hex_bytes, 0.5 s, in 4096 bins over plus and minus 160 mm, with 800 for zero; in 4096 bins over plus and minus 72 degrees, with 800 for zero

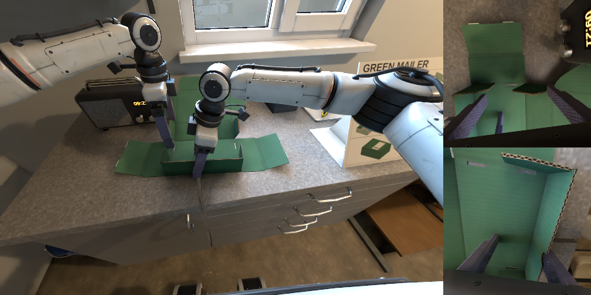R -76 387 298, -26 97 -3, 5 -2 -100, 80. L -166 329 387, -1 100 -1, -17 1 99, 127. Base. Head -5 47. Camera 405, 0 73 68, 100 0 0

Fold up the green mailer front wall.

80080080080080080060984F56F774863803800037800800800800800
